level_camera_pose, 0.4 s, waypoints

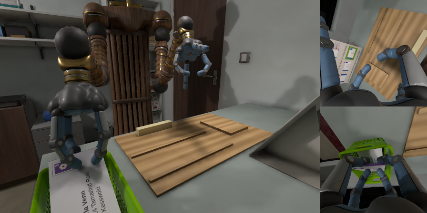R -182 212 328, 12 94 -31, 90 -23 -37, 36, tips 0 -28 180, 28 -1 179, 0 27 179, -29 2 179. L 145 47 673, 7 82 -57, -99 0 -12, 32, tips 0 26 163, 146 0 158, 0 -26 163, -146 0 157. Base. Camera 330, -1 26 96, 100 2 0
R454553332512594469590477463036t500500500i500500500m500500500r500500500 L536512418507582443401500488032t500500500i500500500m500500500r500500500 B500500500

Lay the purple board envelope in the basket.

R454552333511595470590478463032t500503499i499501500m500499500r503497500 Li499500500r501500501
